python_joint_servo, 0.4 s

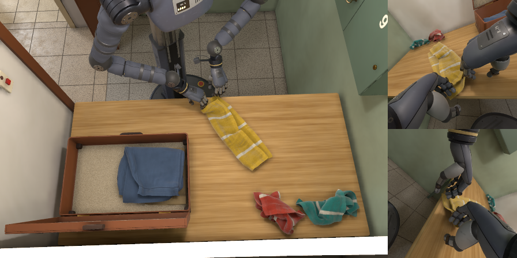R joints -17 27 -47 103 -8 -32 1, 262 -63 37, 19 -9 -98, 57 82 4, 30, tips 15 24 124, 21 70 125, 4 69 125, -12 70 122, -28 72 109. L joints 5 34 -82 102 -31 -53 99, 248 40 38, -2 -24 -97, -99 11 0, 30, tips 15 -24 124, 21 -70 125, 4 -69 125, -12 -70 121, -28 -72 109. Torso joints 934. Base. Camera 813 -416 1402, -30 18 -94, 55 83 -2
right.servo_j([-0.297, 0.475, -0.824, 1.797, -0.146, -0.559, 0.015])
right.gripper.move(0.030)
right.move_thumb(0.015, 0.024, 0.124)
right.move_index(0.021, 0.070, 0.125)
right.move_middle(0.004, 0.069, 0.125)
right.move_ring(-0.012, 0.070, 0.122)
right.move_little(-0.028, 0.072, 0.109)
left.servo_j([0.083, 0.587, -1.431, 1.783, -0.546, -0.923, 1.724])
left.gripper.move(0.030)
left.move_thumb(0.015, -0.024, 0.124)
left.move_index(0.021, -0.070, 0.125)
left.move_middle(0.004, -0.069, 0.125)
left.move_ring(-0.012, -0.070, 0.121)
left.move_little(-0.028, -0.072, 0.109)
torso.move(0.934)
base.move(0.000, 0.000, 0.000)

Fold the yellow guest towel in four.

right.servo_j([-0.322, 0.539, -0.815, 1.962, -0.118, -0.663, 0.011])
right.move_middle(0.004, 0.070, 0.125)
left.servo_j([0.095, 0.654, -1.442, 1.953, -0.500, -1.018, 1.671])
left.move_middle(0.004, -0.070, 0.125)
